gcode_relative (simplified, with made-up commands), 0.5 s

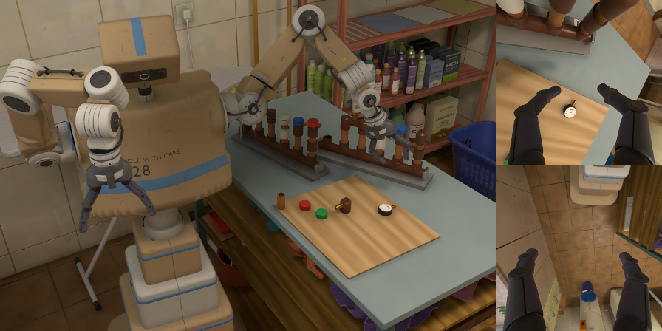R 383 -144 1116, 0 0 -100, 0 100 0, 126, tips 0 -74 146, 0 74 147. L 170 703 941, 14 42 -89, 69 61 40, 58, tips 0 37 146, 0 -37 146. Base. Camera 1363 -180 1826, -80 28 -53, 35 94 -4

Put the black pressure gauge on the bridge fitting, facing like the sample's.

T2 G91 G1 X47.1 Y-43.3 Z-44.4 A11.5 B20.0 C-25.7 S57.8
